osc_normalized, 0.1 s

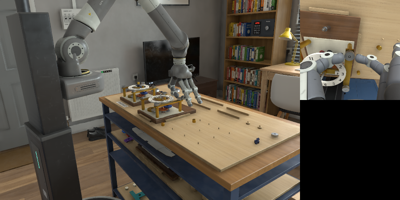R 492 -234 107, 0 0 -100, -14 -99 0, 25, tips 0 -26 158, 30 111 168, 0 22 160, -30 108 170. Base. Camera -375 -1000 461, 63 72 -30, 74 -67 -5

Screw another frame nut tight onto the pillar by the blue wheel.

[0.005, -0.002, 0.002, 0.005, 0.003, 0.356, 0.67, 0.000, 0.007, 0.000, 0.000, 0.020, -0.016, 0.000, 0.000, 0.000, 0.000, 0.029, -0.023, 0.000, 0.000, 0.000]
